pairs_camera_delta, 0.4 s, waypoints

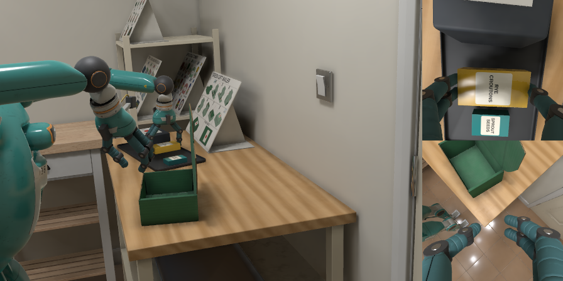R -175 49 1139, 25 76 59, 90 4 -43, 36, tips 0 -27 146, 12 26 147, -12 26 147. L -176 17 1928, -2 92 39, 88 -17 44, 98, tips 0 59 146, 12 -56 147, -12 -56 147. Base. Camera 539, -6 -97 -25

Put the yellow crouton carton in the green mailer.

R: position x=+0 y=+0 z=+0 grip=-1 thumb thumb_x=+0 thumb_y=+0 thumb_z=+0 index index_x=+0 index_y=+0 index_z=+0 middle middle_x=+0 middle_y=+0 middle_z=+0 | L: position x=-3 y=-69 z=-38 rotation rx=-0.7 ry=+4.9 rz=+1.4 grip=-15 thumb thumb_x=+0 thumb_y=-19 thumb_z=+1 index index_x=+0 index_y=+15 index_z=+1 middle middle_x=+0 middle_y=+17 middle_z=+1 | base forward=+0 left=+0 turn_left=+0.0
